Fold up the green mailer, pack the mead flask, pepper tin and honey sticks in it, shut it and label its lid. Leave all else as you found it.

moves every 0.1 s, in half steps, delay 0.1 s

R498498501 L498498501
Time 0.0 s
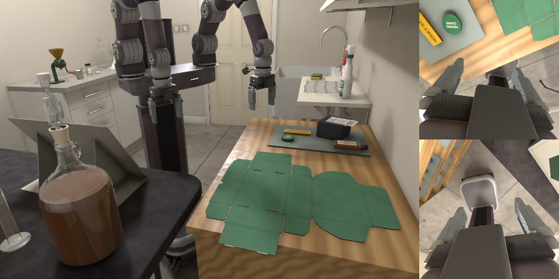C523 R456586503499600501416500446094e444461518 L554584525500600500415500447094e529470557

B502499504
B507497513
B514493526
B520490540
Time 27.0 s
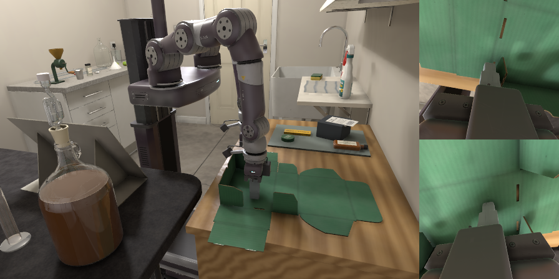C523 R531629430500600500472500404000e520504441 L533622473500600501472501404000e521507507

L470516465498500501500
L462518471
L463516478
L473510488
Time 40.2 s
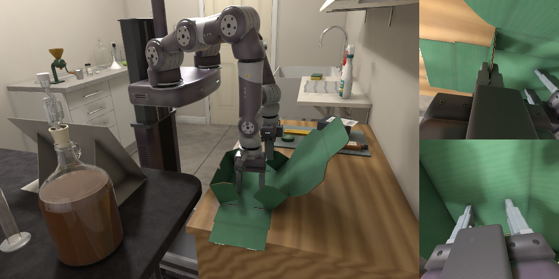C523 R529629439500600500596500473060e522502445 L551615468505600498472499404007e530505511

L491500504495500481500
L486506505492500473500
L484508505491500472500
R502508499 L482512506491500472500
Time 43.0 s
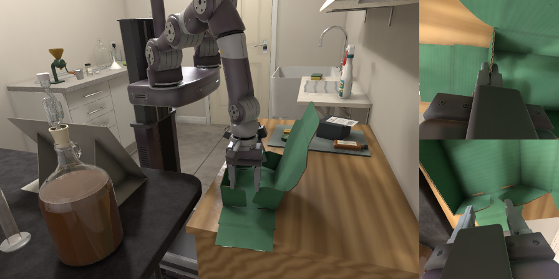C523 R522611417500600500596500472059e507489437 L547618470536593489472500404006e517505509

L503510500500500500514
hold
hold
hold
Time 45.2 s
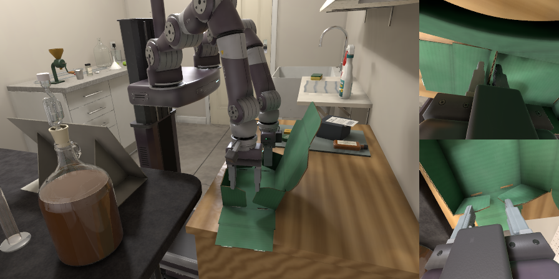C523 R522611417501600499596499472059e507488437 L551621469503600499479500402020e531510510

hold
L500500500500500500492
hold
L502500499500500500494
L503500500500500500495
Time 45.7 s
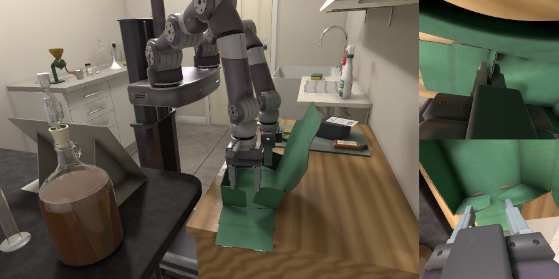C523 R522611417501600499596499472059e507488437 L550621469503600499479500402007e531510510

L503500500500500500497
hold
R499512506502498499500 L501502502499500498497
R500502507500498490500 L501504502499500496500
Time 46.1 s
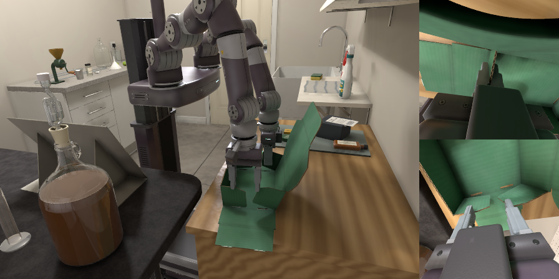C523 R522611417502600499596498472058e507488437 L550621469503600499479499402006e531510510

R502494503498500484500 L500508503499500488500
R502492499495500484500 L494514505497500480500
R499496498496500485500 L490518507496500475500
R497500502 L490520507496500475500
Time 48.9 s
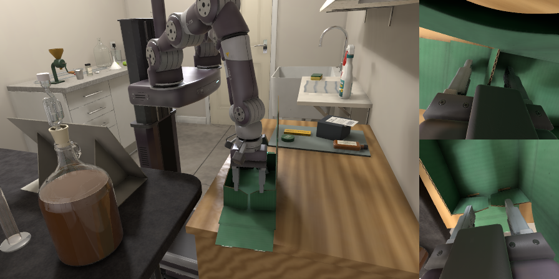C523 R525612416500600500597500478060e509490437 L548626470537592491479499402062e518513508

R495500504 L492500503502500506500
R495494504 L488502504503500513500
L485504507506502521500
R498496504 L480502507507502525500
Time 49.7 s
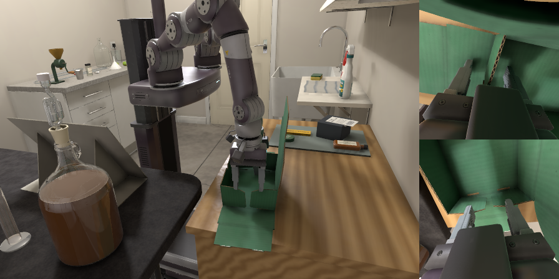C523 R524611417500600500597500478060e508489438 L541628471509600498478500402062e524512507

L486502505503502518500
L490502503501502512500
L494500502502500506500
hold
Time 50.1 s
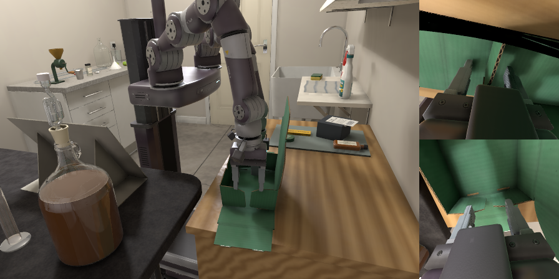C523 R524611417500600500597500478060e508489438 L539628472500600500478500403062e526513508

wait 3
L498500504
hold
L496500505
hold
L497500502500500500500
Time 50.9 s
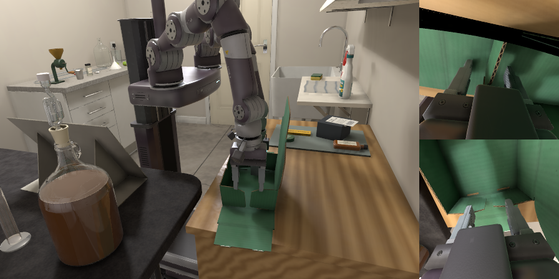C523 R524611417500600500597500478060e508489438 L539628472500600500478500402062e526512508

hold
L500500503500500500493
hold
L500500503500500500493
hold
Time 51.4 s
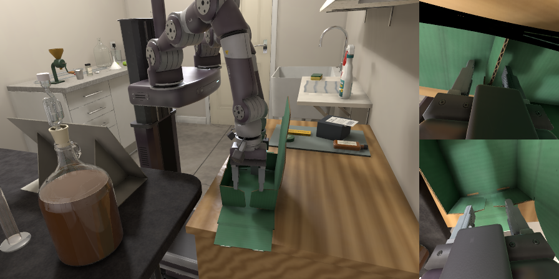C523 R524611417500600500597500478060e508489438 L539628472500600500478500402048e526512508

L498500501500500500493
hold
L498500501500500500493
hold
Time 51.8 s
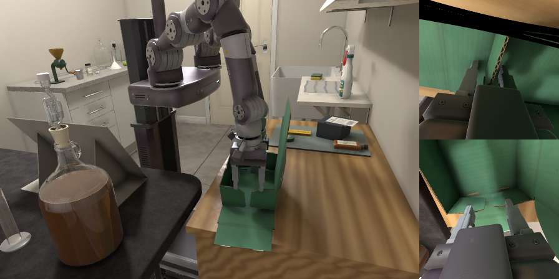C523 R524611417500600500597500478060e508489438 L539628472500600500478500402034e526512508

L500500503500500500493
hold
L500500503500500500493
hold
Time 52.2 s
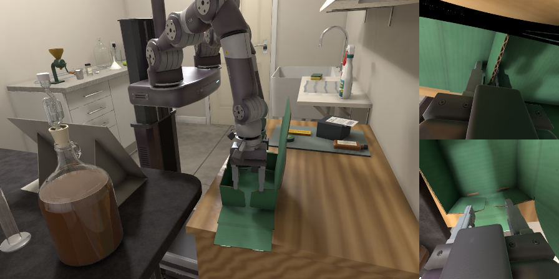C523 R524611416500600500597500478060e508489438 L539628472500600500478500402020e526512508

L500500503500500500493
hold
L500500503500500500495
hold
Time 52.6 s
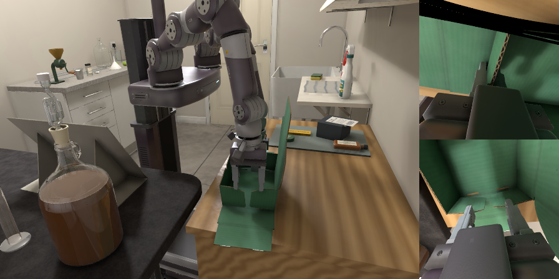C523 R524611416500600500597500478060e508489438 L539628472500600500478500402007e526512508

L498500501500500500497
hold
R497494500500506500500 L498502501
R494480492500516500500 L498508501
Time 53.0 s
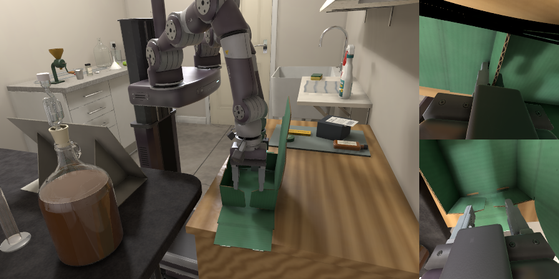C523 R524611417500600500597500477060e508488438 L539628472500600499478500402006e526512508

R491474479500532500500 L498512501
R488484464500552500500
R485496451500566500500
R484502447502570499500
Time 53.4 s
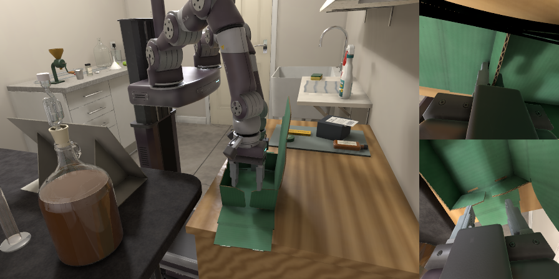C523 R522607411500600500586500449060e504488435 L539628472500600499478500402006e526513508

R485504444500570500500
R488508439500570500500
R489514433500570500500
R488518429499570498500
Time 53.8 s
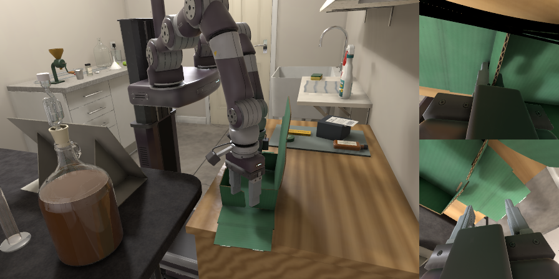C523 R519610395500600501542501409060e500495429 L539628472500600499478500402006e526513508

R490520427497568500500
R490518427498566501500
R490518435500560500500
R494514446499550498500
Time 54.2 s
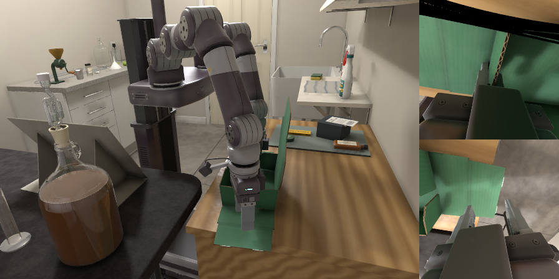C523 R517614381500600501498501400060e497507423 L539628472500600499478500402006e526513508

R496508465497534500500
R498502484497514500500
R499500498
hold
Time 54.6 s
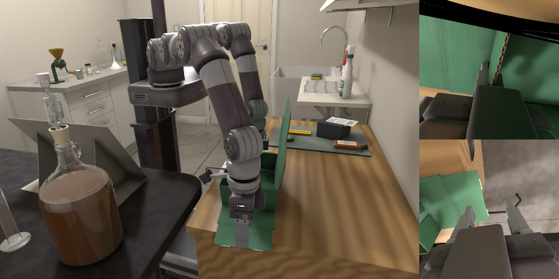C523 R516616375500600500478500403060e496512422 L539628472500600500478500402006e526513508

R501498502
R501498502500500500500
R500500500500500500460
R500504500500500500460
R498512501500500500460
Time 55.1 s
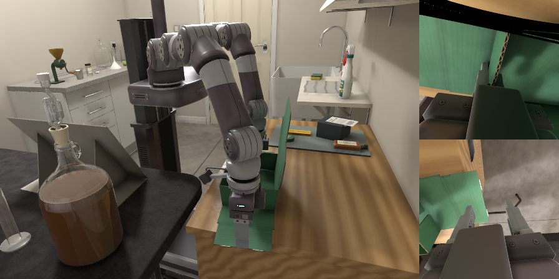C523 R516616375500600500478500402036e496512422 L539628472500600500478500402006e526513508

R498522501500500500479
R498530501
R498532501500502500500
R498534501
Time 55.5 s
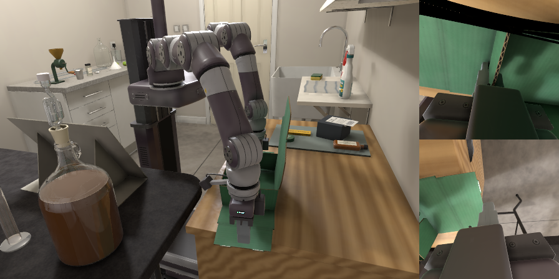C523 R516622374500600500478500403000e496518421 L539628472500600500478500402006e526513508

R498530501
R498524501
R501522504
R502518506
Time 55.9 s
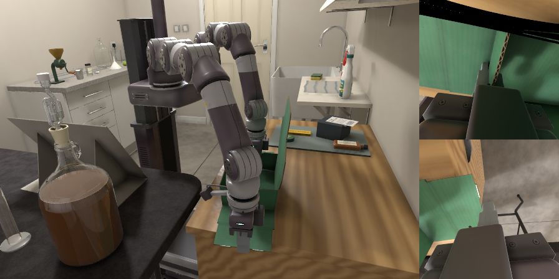C523 R516629375500600501477501403000e496524421 L539628472500600500478500402006e526513508

R500510507
R500502507
R502498509
R502496509
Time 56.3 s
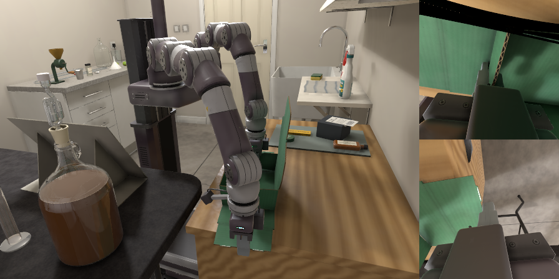C523 R516630376500600500477500403000e496524421 L539628472500600500478500402006e526513508

R502492506
R502488506
R500482507500500500500
R502478509 L498512501
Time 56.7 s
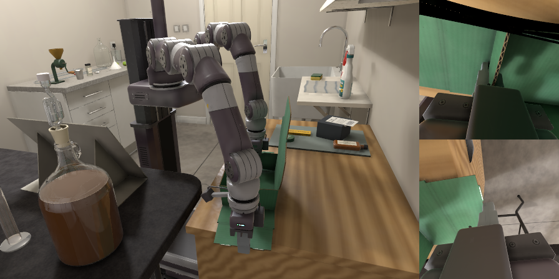C523 R517628376500600500477500403000e497521421 L539628472500600500478500402006e526513508

R503474513
R502468516
R504466522
R505466526
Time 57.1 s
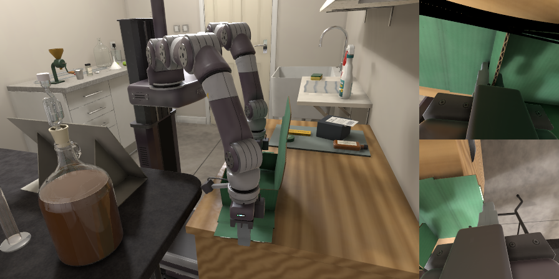C523 R517622378500600499477499403000e497513422 L539628472500600500478500402006e526513508

R506470531
R507474532
R506482531
R506488528
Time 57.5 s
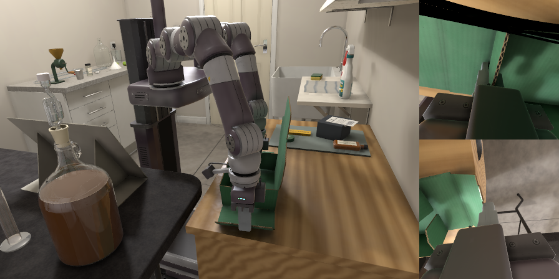C523 R518615383500600499477499403000e498505425 L539628472500600500478500402006e526513508

R503496520
hold
hold
hold
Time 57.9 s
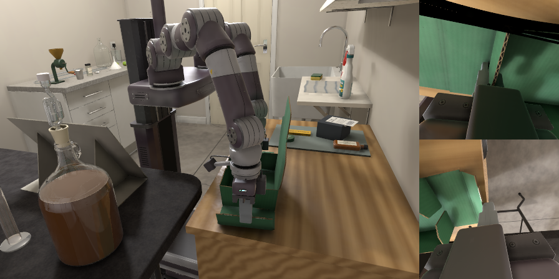C523 R519614385500600499477499403000e499503425 L539628472500600500478500402006e526513508

R500502503500500500540
R500502503500500500540
R499502506503502500540
R499500506503502500518
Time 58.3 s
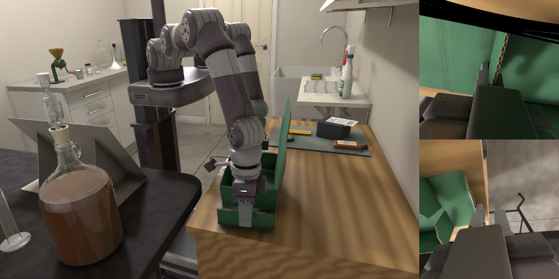C523 R519615386500600500477500403046e499503425 L539628472500600500478500402006e526513508

R500500503500500500500
hold
R499500498
R496494488
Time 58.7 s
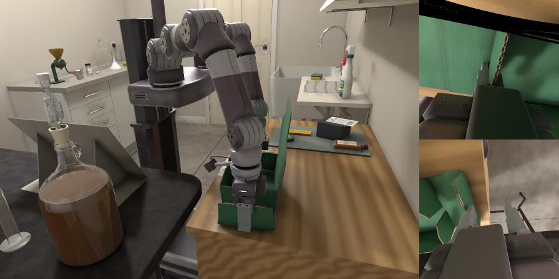C523 R519615386500600500477500403055e499504425 L539628472500600500478500402006e526513508

R495484484
R501466512503500498500
R511452544506500498500
R516450563510500497500
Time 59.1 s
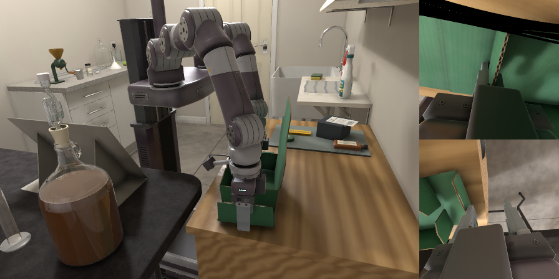C523 R519610386501600502477502403055e498498427 L539628472500600500478500402006e526513508

R518458569513500497500
R519474574515500496500
R518486577515500496500
R519498574513500497500
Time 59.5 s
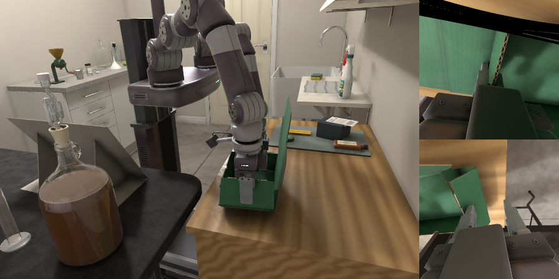C523 R523602403503599512477512403055e500489432 L539628472500600500478500402006e526513508

R517506568512500499500
R514512557509500498500
R510516546506500498500
R505510526
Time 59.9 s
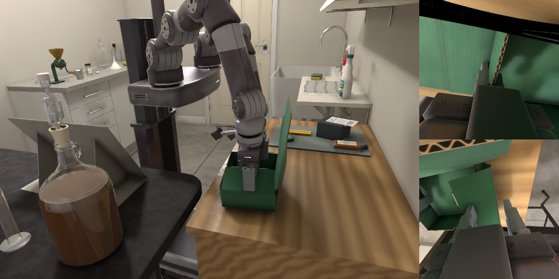C523 R526604415504598517477518404055e504488435 L539628472500600500478500402006e526513508

hold
R500500503
hold
hold
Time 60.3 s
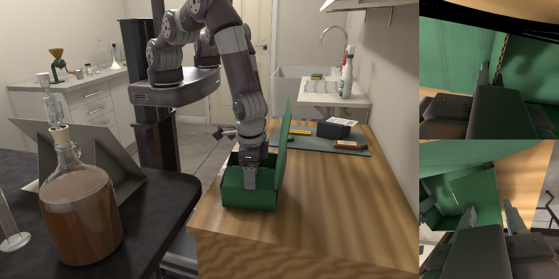C523 R526605417505598518477519405055e504488435 L539628472500600500478500402006e526513508

R504506509
R508510517496498498500
R509512518494500495500
R507512515494502492500
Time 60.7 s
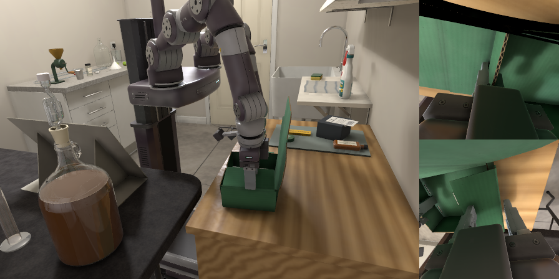C523 R527606419506598517478517404055e505488436 L539628472500600500478500402006e526513508

R503508508
hold
hold
hold
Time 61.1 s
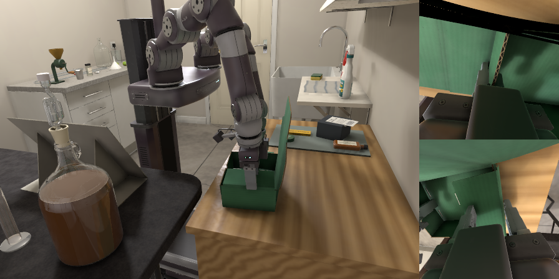C523 R528608421509599515477516404055e505488436 L539628472500600500478500402006e526513508

R503506500502500493500
R504512502505502486500
R506516501501504482500
R508516497493504478500
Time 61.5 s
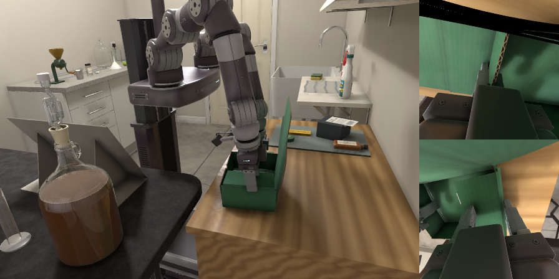C523 R529610421517597516478520405055e504490434 L539628472500600500478500402006e526513508

R508520497481504479500
R509524498472502483500
R504524499473502488500
R503518500478500491500
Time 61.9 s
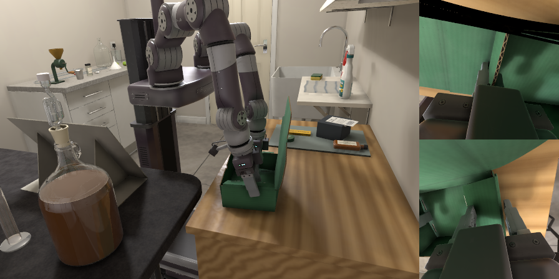C523 R530615420530595500477508403055e501494437 L539628472500600500478500402006e526513508

R504516502480500493500
R504518502480500493500
R503520498479500489500
R504522492481500485500
